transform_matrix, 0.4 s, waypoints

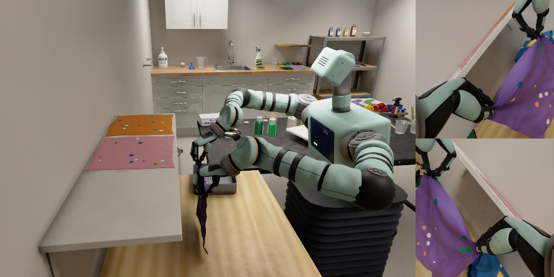R 601 49 1036, 20 6 -98, 95 25 21, 0, tips 13 34 105, 17 45 106, 2 40 106. L 601 253 1035, 20 -5 -98, -94 26 -21, 0, tips 12 -31 104, 19 -42 105, 2 -41 105. Base. Camera 673 964 1504, -11 -92 -38, -99 11 0
right matrix: -0.255 0.945 0.204 0.601 0.967 0.249 0.057 0.049 0.003 0.211 -0.977 1.036; gripper: 0.000; thumb: 0.013 0.034 0.105; index: 0.017 0.045 0.106; middle: 0.002 0.040 0.106
left matrix: -0.261 -0.943 0.204 0.601 -0.965 0.256 -0.052 0.253 -0.003 -0.211 -0.978 1.035; gripper: 0.000; thumb: 0.012 -0.031 0.104; index: 0.019 -0.042 0.105; middle: 0.002 -0.041 0.105
base: 0.000 0.000 0.000

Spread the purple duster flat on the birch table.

right matrix: -0.249 0.948 0.198 0.601 0.969 0.242 0.056 0.049 0.005 0.206 -0.979 1.038; thumb: 0.015 0.059 0.095; index: 0.017 0.029 0.100; middle: 0.004 0.032 0.101
left matrix: -0.252 -0.947 0.201 0.602 -0.968 0.246 -0.052 0.253 -0.001 -0.208 -0.978 1.037; thumb: 0.015 -0.051 0.095; index: 0.016 -0.026 0.098; middle: 0.004 -0.033 0.101
